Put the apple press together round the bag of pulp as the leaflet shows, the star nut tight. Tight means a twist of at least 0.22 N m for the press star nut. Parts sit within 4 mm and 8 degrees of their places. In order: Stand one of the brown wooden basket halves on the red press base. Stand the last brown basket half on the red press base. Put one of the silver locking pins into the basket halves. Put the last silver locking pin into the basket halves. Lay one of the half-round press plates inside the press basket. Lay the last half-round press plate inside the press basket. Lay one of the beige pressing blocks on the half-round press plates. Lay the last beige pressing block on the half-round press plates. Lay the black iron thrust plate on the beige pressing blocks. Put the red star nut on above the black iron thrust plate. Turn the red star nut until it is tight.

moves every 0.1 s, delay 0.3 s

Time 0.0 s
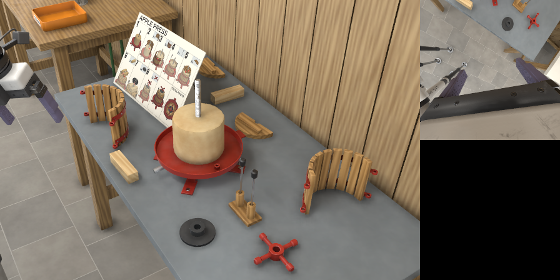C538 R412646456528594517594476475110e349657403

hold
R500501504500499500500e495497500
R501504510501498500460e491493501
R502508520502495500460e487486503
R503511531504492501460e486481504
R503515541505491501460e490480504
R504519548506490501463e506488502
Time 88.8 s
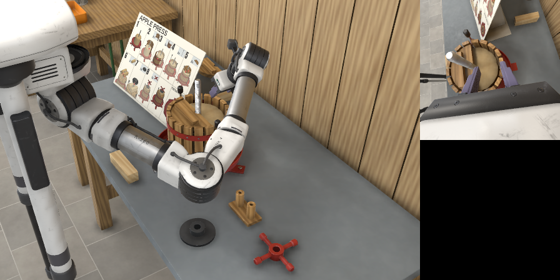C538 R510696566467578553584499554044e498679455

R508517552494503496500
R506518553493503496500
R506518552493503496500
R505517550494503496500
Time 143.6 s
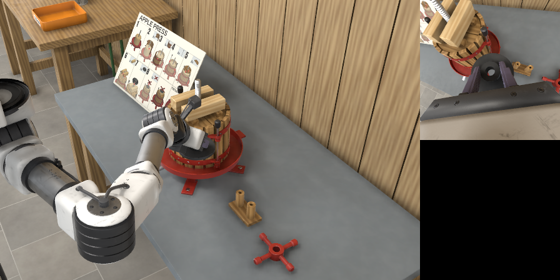C538 R492698515534569563588500453041e462645390

R502463544e522478542
R501468546e521482545
R500475549e520486549
R500483549e517488550
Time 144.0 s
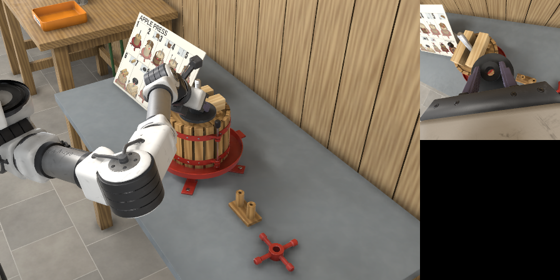C538 R493681532534569564588500453041e472635407

R500492544e513492544
R500500534
R501506521
R500509511
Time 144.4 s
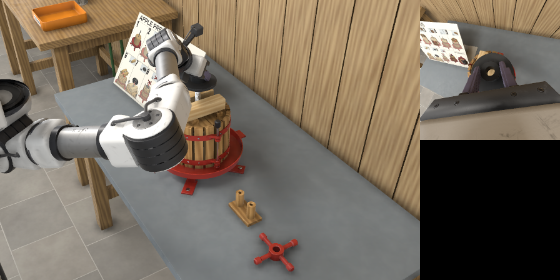C538 R493672553534569564588500453041e479630427

R500507504
hold
hold
hold
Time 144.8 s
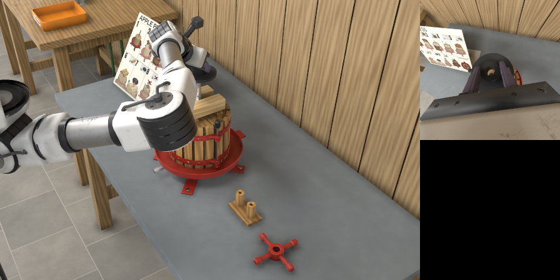C538 R493675561534569564588500453041e481631434

hold
hold
hold
R500498498
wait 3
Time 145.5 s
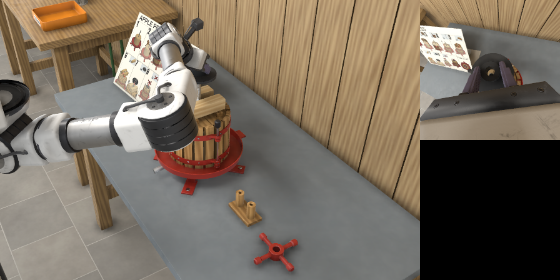C538 R493675561534569564588500453041e481631433

hold
R499500500
R498501499
R498503499
R498503499501501500500
R498504500
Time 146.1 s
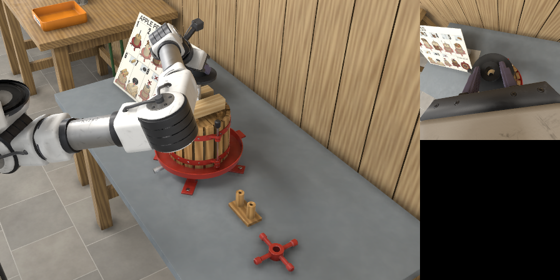C538 R493676561534569564588500453041e481632433

R498503500
R499503499
R499503499
R499504499
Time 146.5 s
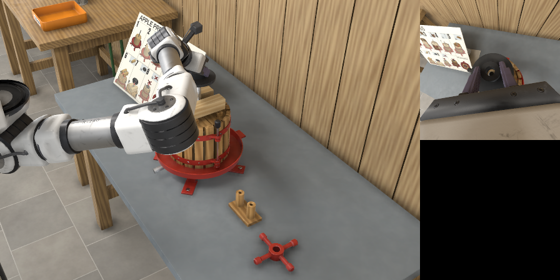C538 R492678561535568564588500452041e482633433

R499504500
R500503500
R500503499
R500503499
